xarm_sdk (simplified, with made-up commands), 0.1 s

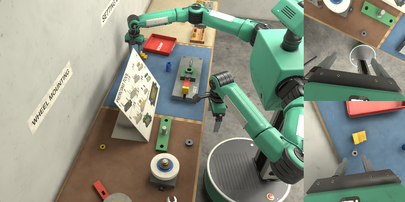R 762 -467 967, -1 -1 -100, -94 34 0, 46. L 427 263 1125, 0 0 -100, 0 -100 0, 110. Base. Camera 726 1078 2056, -3 -71 -71, -100 5 0
right.set_servo_cartesian([762.0, -466.7, 967.2, 179.8, -0.6, -109.8])
right.set_gripper_position(358)
left.set_servo_cartesian([426.9, 262.6, 1125.3, 180.0, 0.2, 0.0])
left.set_gripper_position(850)
base.move(0.0, 0.0, 0.0)

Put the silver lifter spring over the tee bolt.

right.set_servo_cartesian([762.1, -466.8, 965.7, 179.8, -0.5, -109.7])
left.set_servo_cartesian([427.0, 262.6, 1125.2, 180.0, 0.1, 0.0])
base.move(-0.1, 0.0, 0.0)
